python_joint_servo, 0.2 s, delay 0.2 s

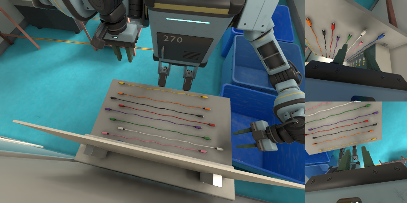R joints 137 48 -90 118 -59 101 -107, 341 -203 383, 0 0 -100, 0 -100 0, 30. L joints 46 48 -19 94 -95 91 -55, 488 315 121, 12 -57 -82, 97 23 -1, 47. Torso joints 491. Base. Camera 675 -15 765, -42 -12 -90, -21 98 -3
right.servo_j([2.390, 0.844, -1.564, 2.068, -1.021, 1.765, -1.863])
right.gripper.move(0.030)
left.servo_j([0.800, 0.833, -0.326, 1.639, -1.660, 1.588, -0.952])
left.gripper.move(0.047)
torso.move(0.491)
base.move(0.000, 0.000, 0.000)

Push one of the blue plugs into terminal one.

right.servo_j([2.256, 1.037, -1.671, 2.239, -1.225, 1.655, -1.938])
left.servo_j([1.020, 0.642, -0.465, 1.179, -1.777, 1.535, -1.185])
left.gripper.move(0.036)
